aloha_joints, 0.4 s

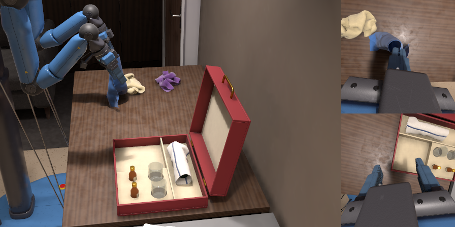R joints 3 -4 141 1 -110 -27, 440 -229 356, 47 -1 -88, 36 -91 20, 68. L joints -11 -10 136 -1 -102 3, 418 152 295, 40 -7 -91, -14 -99 1, 2. Torso joints 843. Base. Camera 431 -1816 1172, 12 84 -53, 99 -13 1
[-0.197, -0.172, 2.369, -0.015, -1.781, 0.055, 0.02, 0.046, -0.062, 2.466, 0.014, -1.913, -0.466, 0.72, 0.843, 0.000, 0.000, 0.000]

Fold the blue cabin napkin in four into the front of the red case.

[-0.321, -0.006, 2.367, -0.024, -1.840, 0.024, 0.00, 0.047, -0.062, 2.465, 0.015, -1.912, -0.467, 0.72, 0.843, 0.000, 0.000, 0.000]
